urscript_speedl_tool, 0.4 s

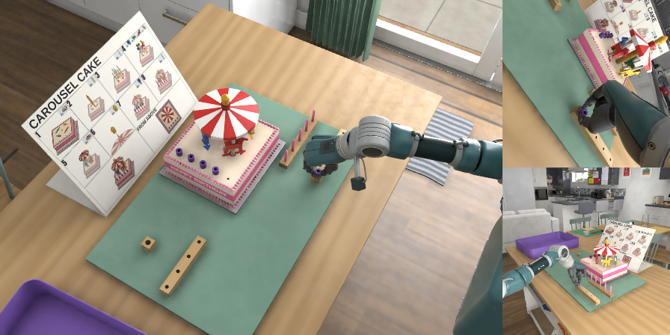R 162 1093 739, 5 98 20, -98 1 19, 3, tips 15 34 124, 16 59 125, 7 44 68, -10 40 61, -21 40 55. Base. Camera 1143, 0 82 57, 100 0 0

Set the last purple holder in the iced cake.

speedl(in_tool([-0.013, 0.003, -0.062, 0.00, 0.00, 0.00]), a=5)
rq_move(255)
set_thumb([0.000, 0.000, 0.000])
set_index([0.000, 0.000, 0.000])
set_middle([0.000, 0.000, -0.007])
set_ring([0.000, 0.002, -0.008])
set_little([-0.001, 0.003, -0.005])
set_base([0.000, 0.000, 0.000])
